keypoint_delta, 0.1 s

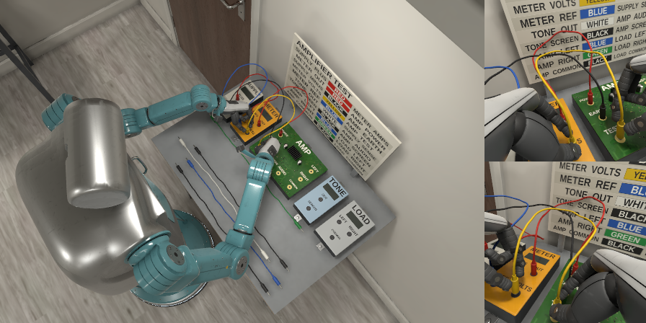R 66 1266 553, -32 85 42, 79 -1 61, 3, tips 16 34 124, 16 59 126, 7 45 63. L 16 1266 628, 32 85 -42, -80 0 -60, 4, tips 15 -33 124, 16 -61 125, 6 -43 71. Base. Camera 1348, 0 93 36, 100 0 0

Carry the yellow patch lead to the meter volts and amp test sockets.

R500495501496500497503500503t500497500i499503500m500500500 L500496500496500497505500503t500503500i499497500m500499501 B500500500
